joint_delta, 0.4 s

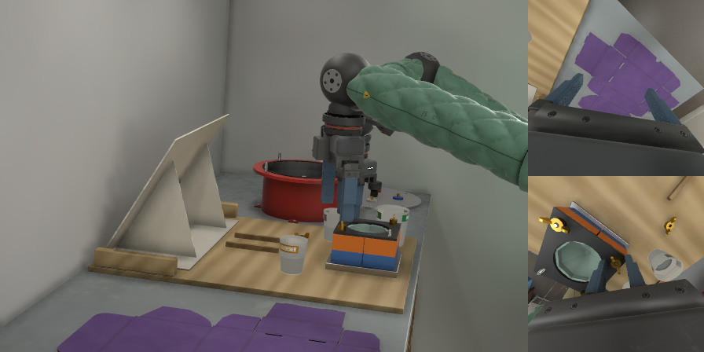R joints 130 50 -120 117 -68 81 32, 666 -236 113, 0 0 -100, 44 -90 0, 32. L joints 112 39 -91 89 106 -103 51, 824 197 234, 0 0 -100, 0 100 0, 110. Torso joints 457. Base. Camera 1236 1571 576, -20 -96 -21, -98 19 7

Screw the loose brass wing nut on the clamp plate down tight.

R503498507500507507499500
